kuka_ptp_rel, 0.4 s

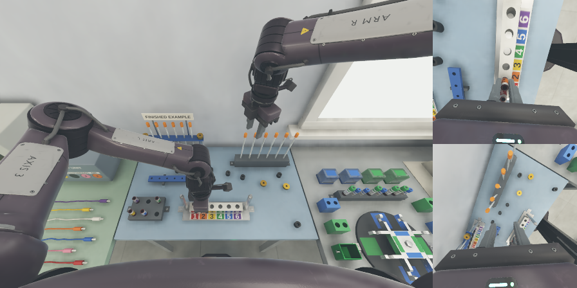R joints 127 21 -130 96 -61 31 -140, 515 -125 1162, 0 1 -100, -86 -50 0, 38. L joints 82 18 -118 104 -62 -14 -96, 356 49 911, 0 0 -100, -100 0 0, 16. Torso joints 878. Base. Head 0 52. Camera 132 0 1582, 61 0 -79, 0 -100 0

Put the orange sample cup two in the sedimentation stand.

L: PTP_REL {A1 -0.45, A2 -0.07, A3 -0.42, A4 -0.30, A5 0.53, A6 -0.75, A7 -0.25}
L: GRIP(28.5)
